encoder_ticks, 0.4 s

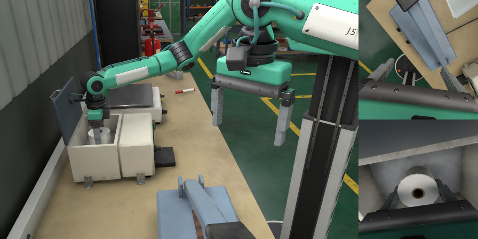R joints 3 45 6 74 45 -85 29, 457 -655 116, 0 0 -100, -71 -70 0, 79. L joints 70 12 -70 90 70 -105 72, 578 -22 400, 0 0 -100, 0 -100 0, 110. Torso joints 889. Camera 1009 174 634, -70 -57 -43, -63 78 -1
2077,2564,2122,2885,2555,1081,2379,79,2850,2188,1249,3075,2848,857,2868,110,889

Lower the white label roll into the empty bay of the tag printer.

2084,2559,2115,2867,2550,1095,2371,69,2850,2187,1249,3073,2848,857,2867,110,889
